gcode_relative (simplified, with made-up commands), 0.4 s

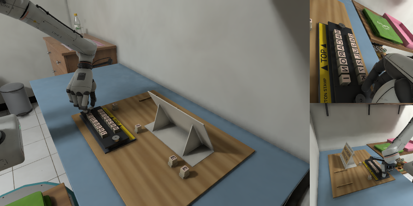R 484 -8 40, 0 0 -100, -61 -79 0, 21, tips 24 37 155, 24 96 157, 9 62 105, -14 57 94, -30 55 85. Base. Camera 295 -808 511, 51 71 -49, 82 -58 0

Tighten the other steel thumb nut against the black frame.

G91 G1 X0.0 Y0.0 Z0.0 A0.0 B0.0 C0.0 S14.3
M100 (thumb) 0.9 4.0 0.0
M100 (index) 1.1 -4.8 0.0
